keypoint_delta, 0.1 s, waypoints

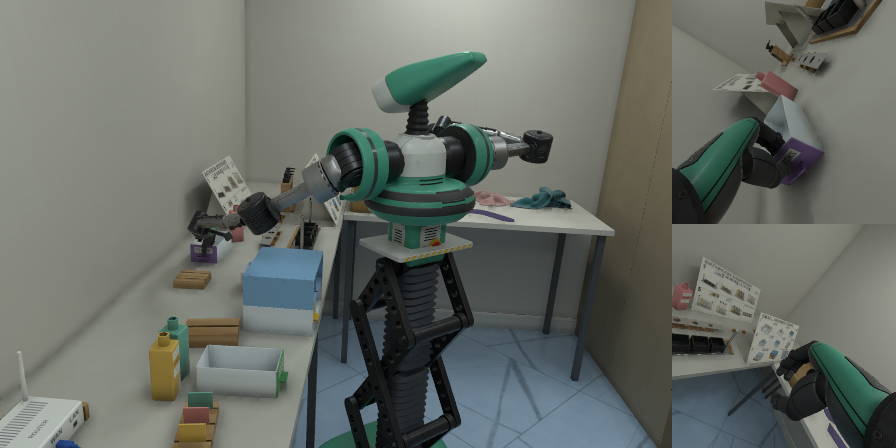R 275 354 2069, -21 94 27, -60 -34 73, 26, tips 15 27 124, 23 67 125, 7 67 125, -10 40 66, -22 39 59. L -443 669 1827, -26 91 32, -17 28 -94, 0, tips 15 -39 124, 24 -52 125, 5 -52 125, -10 -40 58, -21 -40 53. Base. Camera 719, 1 29 96, 100 -4 0

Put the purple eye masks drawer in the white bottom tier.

R500500500t500500500i500500500m500500500r500501500l500500500 L501498500498500500498500500t503479491i497511495m500510494r499499498l500499499 B500500500
